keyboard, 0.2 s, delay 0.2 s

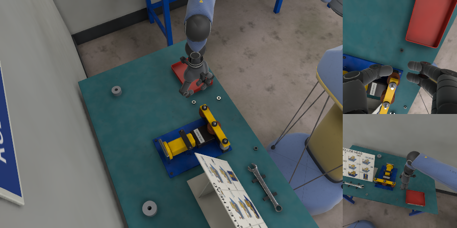R 22 1040 731, 0 100 0, 79 1 62, 32, tips 0 -28 159, 15 26 160, -15 27 160. Base. Camera 1182, -7 86 51, 100 8 0

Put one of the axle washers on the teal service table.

> d8 r1 s16 q21 x1
